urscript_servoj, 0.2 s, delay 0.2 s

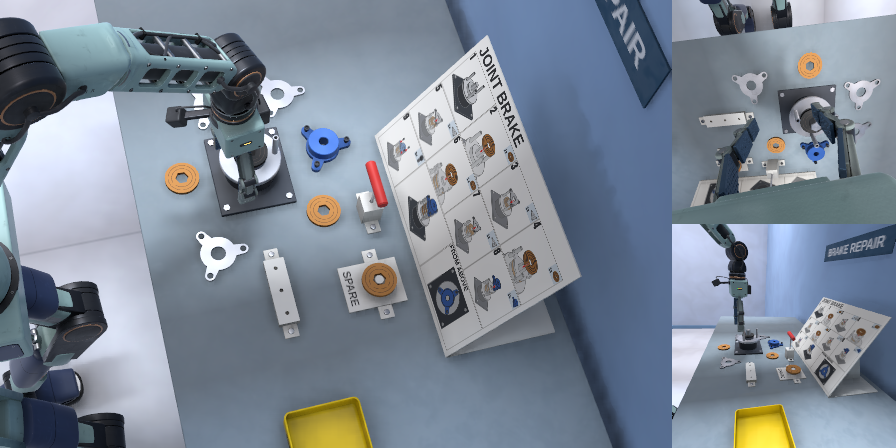R joints 2 20 20 114 -9 47 14, 445 113 963, 1 0 -100, -17 99 0, 92. Torso joints 353. Base. Camera 278 -641 2384, 19 39 -90, 96 -25 9
servoj([0.0288, 0.3485, 0.3437, 1.9900, -0.1575, 0.8212, 0.2365])
rq_move(85)
set_torso([0.353])
set_base([0.000, 0.000, 0.0000])

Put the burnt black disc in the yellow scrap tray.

servoj([-0.0918, 0.4956, 0.3343, 1.8024, -0.2008, 0.8680, 0.5075])
set_torso([0.354])
